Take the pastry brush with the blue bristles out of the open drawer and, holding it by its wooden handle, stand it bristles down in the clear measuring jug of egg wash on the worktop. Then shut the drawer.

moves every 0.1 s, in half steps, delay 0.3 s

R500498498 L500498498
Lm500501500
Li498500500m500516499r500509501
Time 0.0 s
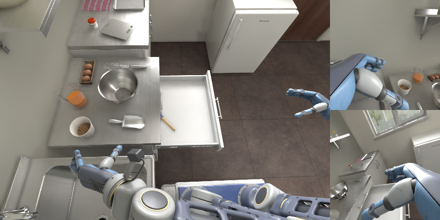C564 R615630320406533511513506599081t513490603i518589604m503590605r489590602e603592232 L458609273481563575598509518081t513510603i518411604m503411605r489410602e571598225

Li496500500m500537488r500536496
L499500498i496500500m501547468r502554473
Li497500500m502536463r502544457
Lm501516473r502521462
Lm501504488
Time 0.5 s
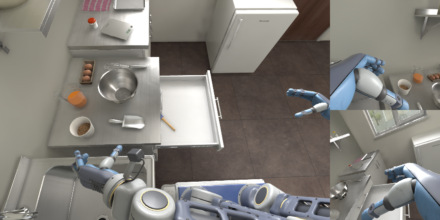C564 R615630320406533511513506599081t513490603i518589604m503590605r489590602e604592232 L458609273481563575598509518069t513510603i514411604m504447593r489446597e571598225

Lm500501494
Lt500499500i500501500m500500496r500499495
L497504505t500492501i499509500m500500497
L490514516t500488496i500513494
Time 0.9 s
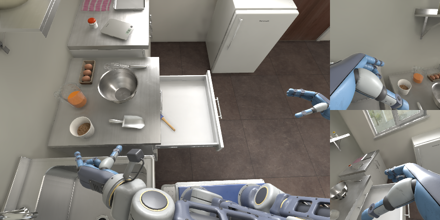C564 R615630320406533511513506599081t513490603i518589604m503590605r489590602e604592232 L458609272481563575598509517060t513510603i513411604m505463564r491467559e571598225

L478528530t500485490i500515488
L471538544t500487487i501511488
L469546558t500491491i500504495
L466554570502500500500t500494499i500505499m500500499r500500499
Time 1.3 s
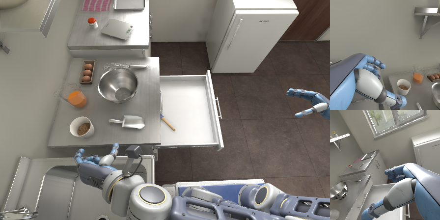C564 R615630320406533511513506599081t513490603i518589604m503590605r489590602e604592232 L455612276481563575598509518040t513498601i513426599m505463562r491466555e568597225

L471558577503502503500t500499499i500502499m501500500r501500500
L478558581t500495499i501506498m500500499r500500499
L489558586503502503500t501487497i502512496m500500497r500500498
L498556586505504505500t500500499i500502499m499500500r500500501
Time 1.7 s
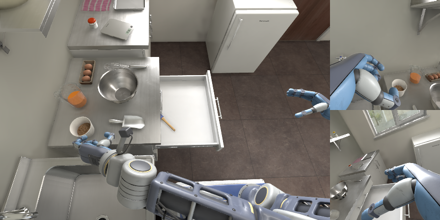C564 R615630320406533511513506599081t513490603i518589604m503590605r489590602e604592232 L449624292481562576598509517028t513489593i513433593m505463562r492466555e558594228

L510554587507506506500t500504499i499495500m500500501
L518554585507504506500m500500502
L530554581507504506500
L541552578505504503500
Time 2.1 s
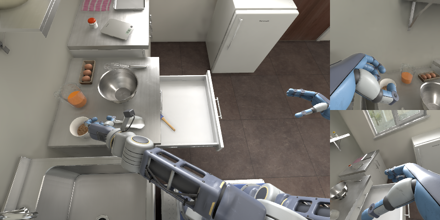C564 R615630320406533511513506599081t513490603i518589604m503590605r489590602e604592232 L448637311482559578598512514022t513485591i514438591m505463561r492466555e545592231

L550552574505504503500
L557552570505502503500
L565552563
L569554554502498500500
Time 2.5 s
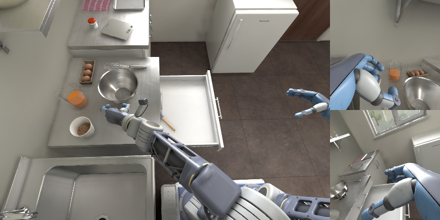C564 R615630320406533511513506599081t513490603i518589604m503590605r489590602e604592232 L458651331482555582598515512027t513488591i513433591m505463562r492466556e536592238

L573556545500496500500
L577556539497494497500
L580560534495490495500
L580562528494486492500
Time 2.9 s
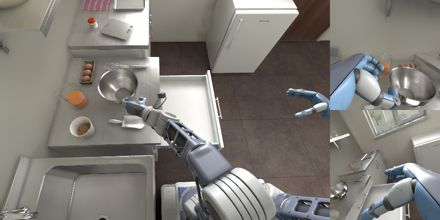C564 R615630320406533511513506599081t513490603i518589604m503590605r489590602e603592232 L474663343480554581598515514027t513488591i513433591m505463562r492466556e532593248

L580564519492484492500
L579566513490482489500
L576570508488480489500
L573572503487480486500
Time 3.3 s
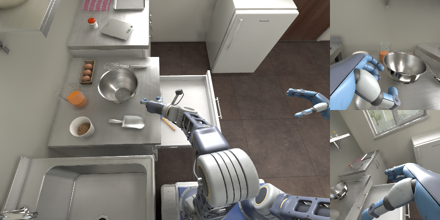C564 R615630320406533511513506599081t513490603i518589604m503590605r489590602e603592232 L492678349474560576596511524027t513488591i513433591m505463562r492466556e530595261

L570576499485478486500
R499498498 L567578494485476486500
L562582490485476484500
L556584489483476484500
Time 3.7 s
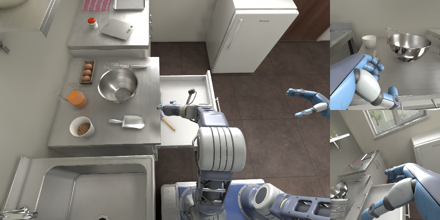C564 R615630320406533511513506599081t513490603i518589604m503590605r489590602e603592232 L508695349469571564592505539027t513488591i513433591m505463562r492466556e532602276

L550588488483476486500
L545590484485476486500
L539594483487478486500
L530596485486482488500
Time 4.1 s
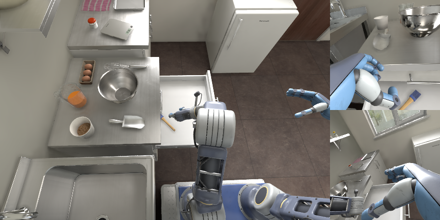C564 R615630320406533511513506599081t513490603i518589604m503590605r489590602e603592232 L519712346467580550584501553027t513488591i513433591m505463562r492466556e534612293

L522598487488484491500
L513598489492486492500e494576556
L504592491495490495500
L497580495
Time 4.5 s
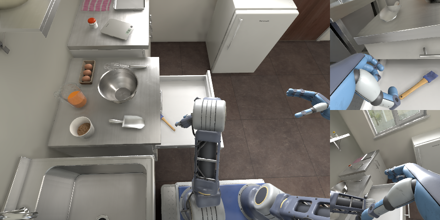C564 R615630320406533511513506599081t513490603i518589604m503590605r489590602e603592232 L526737342468588536575500567027t513488591i513433591m505463562r492466556e536627307

L496560501499500498500
L493542502
L494524501
L498508500502500500500
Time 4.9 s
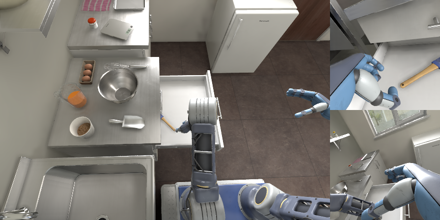C564 R615630320406533511513506599081t513490603i518589604m503590605r489590602e603592232 L526752342468589533572500569027t513488591i513433591m505463562r492466556e535641316

hold
hold
hold
hold
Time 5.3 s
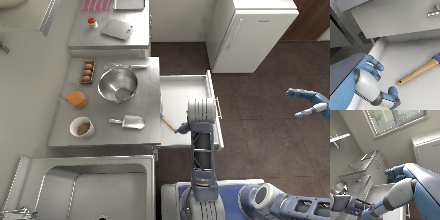C564 R615630320406533511513506599081t513490603i518589604m503590605r489590602e603592232 L525756342468589533572500569027t513488591i513433591m505463562r492466556e535643317

hold
L500496498
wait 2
L498500500
L491508502
L483518504
L473530508
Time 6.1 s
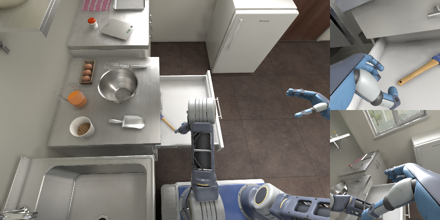C564 R615630320406533511513506599081t513490603i518589604m503590605r489590602e603592232 L525756342468589533572500569027t513488591i513433591m505463562r492466556e535643317

L469540511
L470544513
L474544512
L482536508
